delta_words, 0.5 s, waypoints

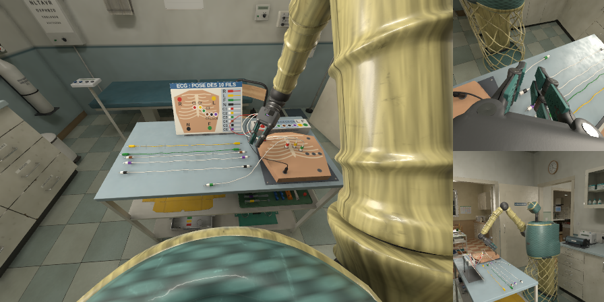R 125 453 479, -46 67 -59, -79 0 61, 21. Base. Head -8 47. Camera 1455, 0 73 68, 100 0 0

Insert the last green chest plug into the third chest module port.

R left 63 down 27 near 36 tipnear 9 cw 33 tipleft 14 B500500500
